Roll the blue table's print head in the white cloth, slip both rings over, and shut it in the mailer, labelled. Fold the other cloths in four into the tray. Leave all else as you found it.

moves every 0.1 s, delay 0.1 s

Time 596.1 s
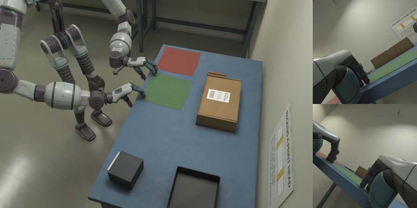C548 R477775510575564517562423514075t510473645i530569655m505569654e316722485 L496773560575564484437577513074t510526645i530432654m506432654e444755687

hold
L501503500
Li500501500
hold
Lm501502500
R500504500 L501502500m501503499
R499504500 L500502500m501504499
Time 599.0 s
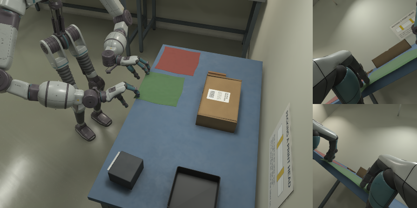C548 R469775513575564517562423515077t510473645i530569655m505572655e308722486 L484773563575564484438577513074t510526645i530431655m506432654e439756690

Lt504481506
Lt505469507m500501500
Lt503473505m498501500
L501503499t503472503m498500499
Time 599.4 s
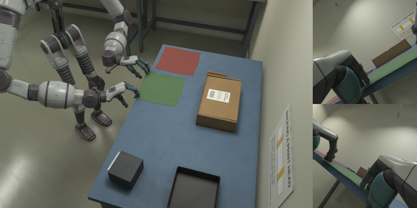C548 R469775513575564517562423515077t510473645i530569655m505572655e308722486 L484773563575564484438577513046t514498654i530431655m507432655e438756690

Lt504472500m498500498
Lt505471498m498500498
Lt505472496m499501498
Lt505473493m500501499
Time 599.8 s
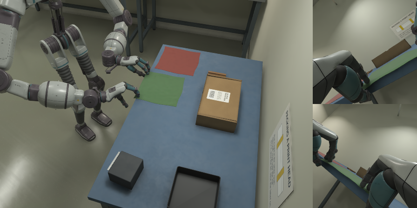C548 R469775513575564517562423515077t510473645i530569655m505572655e307722486 L484773563575564484437577513011t519463655i530431655m504431654e438756690

Lt505476492m501501501
Lt504483493m501500501
Lm502500502
Lm502501502
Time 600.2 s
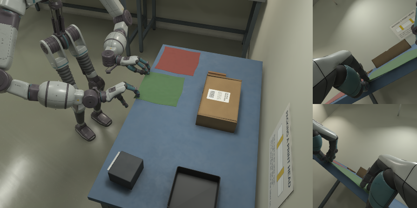C548 R469775513575564517562423515077t510473645i530569655m505572655e307722486 L484774563575564484437577513000t523444650i530427656m505431654e439756690

Lt502490496m502503502
Rt501509504 Lm501504500
Rt503517507 Lm500506497
Rt504519507 Lm499505496
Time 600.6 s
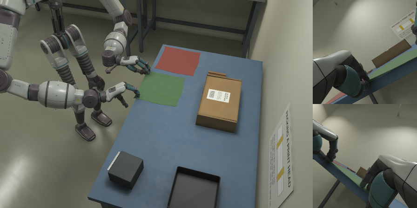C548 R469775513575564517562423515072t511478647i530569655m505572655e308722486 L484773563575564484437577513000t523443650i530426656m507430657e438756690

Rt505531507 Lm498504496
Rt503529505
Rt503530503 Lm498505496
Rt504529500 Lm500505496
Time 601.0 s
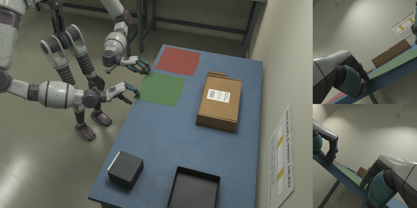C548 R469775513575564517562423515038t516511656i530569655m505572655e307722486 L484774563575564484437577513000t523442650i530426656m505431654e439756690

Rt505528498 Lm501506497
Rt505528496 Lm503506498
Rt505527493 Lm502507500
Rt504523492 Lm502507500
